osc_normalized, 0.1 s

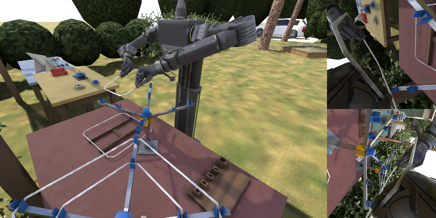R 506 -36 359, 84 3 -54, -1 100 5, 0, tips 12 35 104, 20 41 105, 5 42 104, -8 36 47, -18 35 43. L 543 179 370, 84 3 -54, -1 100 4, 0, tips 12 -33 104, 19 -40 105, 5 -37 103, -9 -36 47, -18 -35 43. Base. Camera 915 738 641, -60 -61 -52, -72 69 1

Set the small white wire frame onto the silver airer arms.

[0.015, 0.147, -0.004, -0.006, -0.002, -0.008, 1.00, 0.000, 0.000, 0.000, 0.000, 0.000, 0.000, 0.000, 0.000, 0.000, 0.000, 0.000, 0.000, 0.000, 0.000, 0.000, 0.022, 0.147, -0.016, -0.006, -0.002, -0.008, 1.00, 0.000, 0.000, 0.000, 0.000, 0.000, 0.000, 0.000, 0.000, 0.000, 0.000, 0.000, 0.000, 0.000, 0.000, 0.000, 0.000, 0.000, 0.000]
